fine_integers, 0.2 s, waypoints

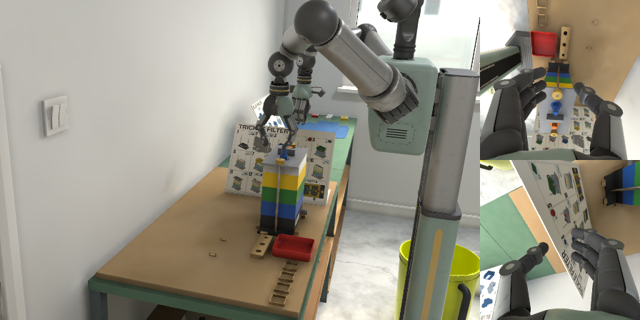R 406 -335 330, 0 0 -100, 28 96 0, 37, tips 0 -28 145, 23 26 146, 0 26 146, -23 25 146. L 394 193 363, 0 0 -100, 100 2 0, 45, tips 0 32 145, 23 -30 147, 0 -30 147, -23 -30 147. Base. Camera 105 1603 739, 26 -92 -29, -96 -29 4
40565,-33519,33018,4361,31082,-5,3667,0,-2803,14471,2303,2627,14613,0,2634,14634,-2303,2543,14638,39394,19259,36297,22034,22386,-93,4462,0,3233,14525,2303,-3022,14672,0,-2999,14699,-2303,-3032,14661,0,0,0

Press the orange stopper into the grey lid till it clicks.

40555,-33505,33011,4359,31077,-23,3645,0,-2788,14468,2303,2618,14619,0,2709,14633,-2303,2527,14586,39435,22892,36435,22062,22425,-11,4472,0,3251,14519,2303,-3035,14666,0,-3012,14692,-2303,-3045,14654,2,3,-2
